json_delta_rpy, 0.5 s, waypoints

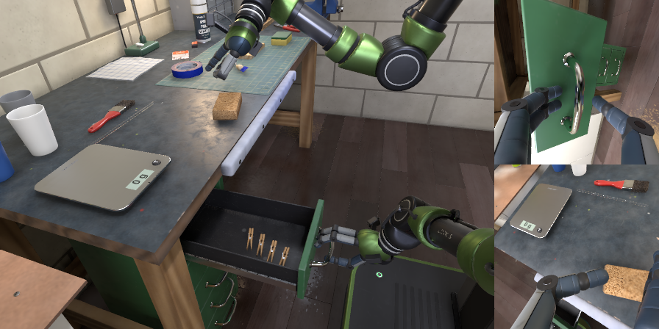R 600 -15 419, 49 38 -78, 50 -86 -11, 59, tips 0 27 116, 12 103 128, -12 103 128. L 313 50 43, 91 0 -42, -42 0 -91, 44, tips 0 32 145, 12 -29 146, -12 -29 146. Camera 270 587 691, 32 -74 -59, -93 -35 -7

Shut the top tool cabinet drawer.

{"right": {"position": {"x": 0.2, "y": 0.0, "z": -0.1}, "thumb": {"thumb_x": 0.0, "thumb_y": 0.1, "thumb_z": -0.2}, "index": {"index_x": 0.0, "index_y": -0.7, "index_z": 0.7}, "middle": {"middle_x": 0.0, "middle_y": 0.4, "middle_z": -0.3}}, "left": {"position": {"x": 203.9, "y": 0.0, "z": -0.7}, "grip": 0.36, "thumb": {"thumb_x": 0.0, "thumb_y": -0.1, "thumb_z": 0.0}, "index": {"index_x": 0.0, "index_y": -3.9, "index_z": 1.2}, "middle": {"middle_x": 0.0, "middle_y": -2.8, "middle_z": 1.3}}}
